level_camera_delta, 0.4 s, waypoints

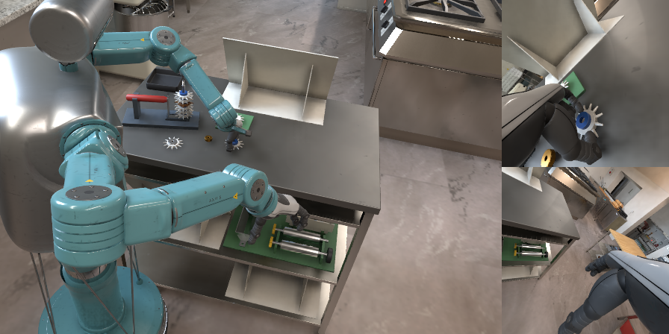R 117 707 601, 0 100 0, 88 0 47, 96, tips 15 -12 123, 21 106 124, 4 106 125. L 18 907 1152, 0 100 0, -24 0 -97, 24, tips 16 -20 107, 17 -73 107, 6 -45 63. Base. Camera 904, 6 66 75, 100 -9 0

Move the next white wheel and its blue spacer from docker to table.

R500500500 L500500500500500500510t500508503i498492503m500501509 B500500500
